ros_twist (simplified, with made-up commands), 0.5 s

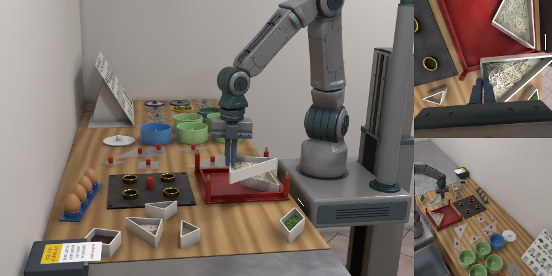R 392 149 126, 1 0 -100, -98 19 -1, 3. Base. Camera 672 1470 609, -15 -94 -30, -99 15 2

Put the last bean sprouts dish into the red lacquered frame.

twist: {linear: {x: -0.037, y: -0.140, z: -0.015}, angular: {x: -0.01, y: 0.01, z: -1.06}}
gripper: {position: 0.000}
cmd_vel: {linear: {x: 0.000, y: 0.000}, angular: {z: 0.000}}
